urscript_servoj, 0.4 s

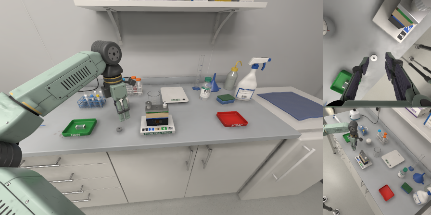R joints -48 109 68 97 67 108 16, 690 -34 101, 0 0 -100, -95 -31 0, 41. Torso joints 574. Base. Camera 237 -34 421, 76 -32 -57, -39 -92 0
servoj([-0.8456, 1.9049, 1.1892, 1.6959, 1.1724, 1.8797, 0.2731])
rq_move(167)
set_torso([0.574])
set_base([0.000, 0.000, 0.0000])

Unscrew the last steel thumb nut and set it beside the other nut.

servoj([-0.7481, 1.9565, 1.1422, 1.6265, 1.1311, 1.9399, 0.9909])
set_base([0.000, 0.000, -0.0001])
